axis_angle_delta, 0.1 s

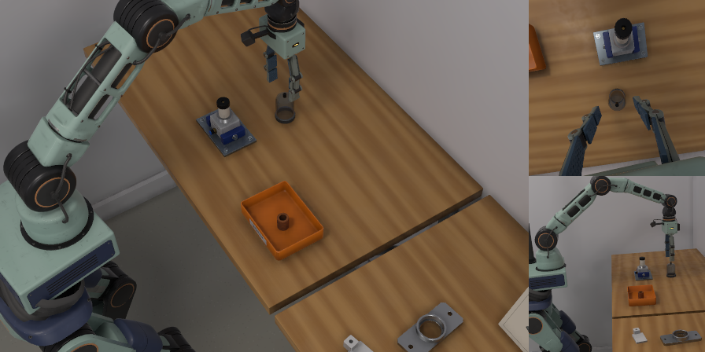R 639 -8 116, -1 0 -100, 7 100 0, 72. Camera -272 -1069 1499, 39 49 -78, 76 -65 -3

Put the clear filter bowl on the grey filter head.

position: 0.3 -0.2 -0.1; rotation: 0.00 -0.03 1.00 3.4
